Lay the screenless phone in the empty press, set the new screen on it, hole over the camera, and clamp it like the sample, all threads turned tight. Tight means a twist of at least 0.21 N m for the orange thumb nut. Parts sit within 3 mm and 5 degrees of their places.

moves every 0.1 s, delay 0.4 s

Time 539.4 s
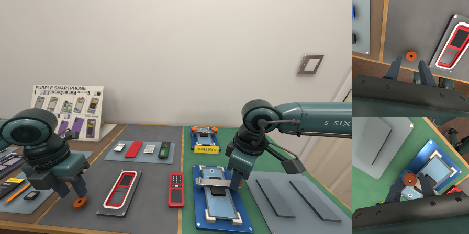C525 R545580308500600501440500420040e612517274 L429584301501600500600499497041e369538257

R500500500500446500500e501507502
R500500500500447500500
R500500500500447500500
R500500500500447500500e500505502
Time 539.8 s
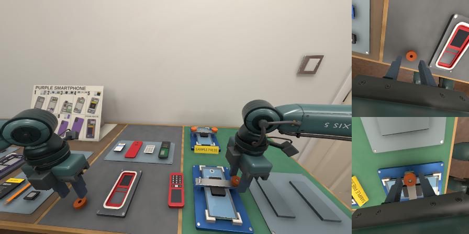C525 R545580308499600501512501401040e613520275 L429584301501600500600499497041e369538257

R500500500500447500500
R500500500501447500500
R500500500500452500500
R500500500500462499500e500502501
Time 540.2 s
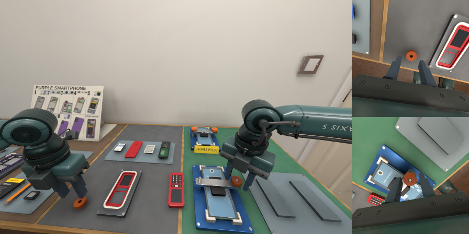C525 R545580308499600501578501438040e614524276 L429584301501600500600499497041e369538257

R500500500500476499500
hold
R500500500500498500500
hold
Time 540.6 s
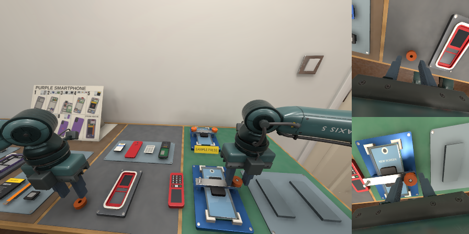C525 R545580308499600501600501508040e614527276 L429584301501600500600499497041e369538257

R500500500500500500483
hold
hold
hold
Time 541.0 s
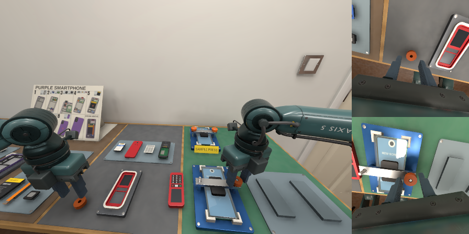C525 R545580308500600501596500529040e614526276 L429584301501600500600499497041e369538257

hold
hold
R499500500500512501494
R499500500500533501500
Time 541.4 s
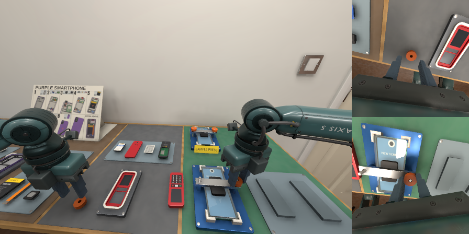C525 R545580308500600501596500529027e614526276 L429584301501600500600499497041e369538257

R499501500500549501500e500494498
R499501500500555501500
R499501500500556501500
R500501500500555501500e499493497
R500501500500555500500
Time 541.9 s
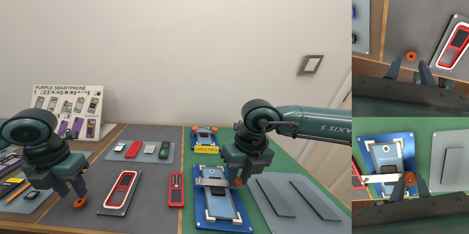C525 R545580308500600501600500498027e614526276 L429584301501600500600499497041e369538257

R500501500500555500500
R500501500500556500500
R500501500500556500500e499491497
R500501500500556500500
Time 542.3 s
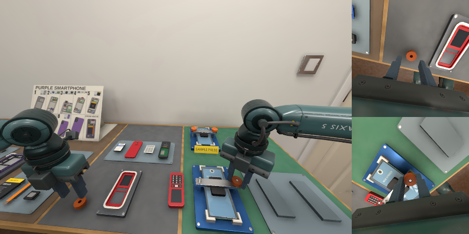C525 R545580308499600501568501427027e613523276 L429584301501600500600499497041e369538257

R500501499500555500500
R500501499500555500500e498492498
R500501499500555500500
R500501499500556500500
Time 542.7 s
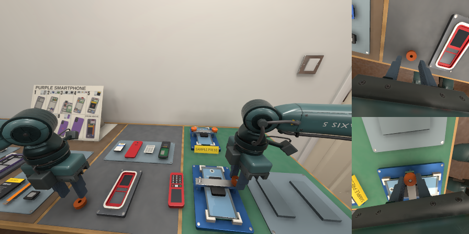C525 R545580308500600501494501400027e613520275 L429584301501600500600499497041e369538257

R500501499500556500500e497490497
R500501499500556500500
R500501499500555500500
R500501499500555500500e496490497
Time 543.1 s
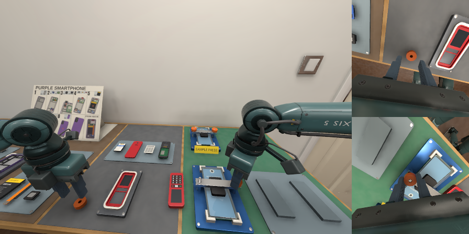C525 R545580308500600501424500435027e612517274 L429584301501600500600499497041e369538257

R500501499500555501500
R500501499500556501500
R500501499500556501500e495488496
R499501499500555500500
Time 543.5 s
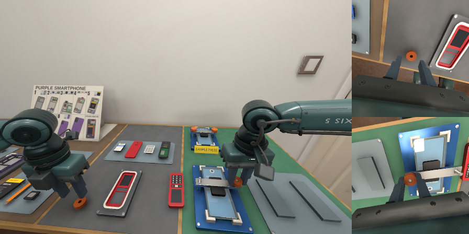C525 R545580308500600501400500509027e611513273 L429584301501600500600499497041e369538257

R499501499500555500500
R499501499500556501500
R500501499500556501500e493487495
R500501499500543501500
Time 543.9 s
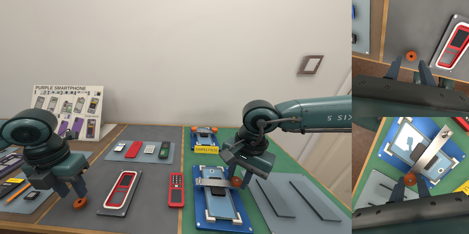C525 R545581308500600501438499578027e609508271 L429584301501600500600499497041e369538257

R500501499500522500500
hold
hold
R499501500499499500513
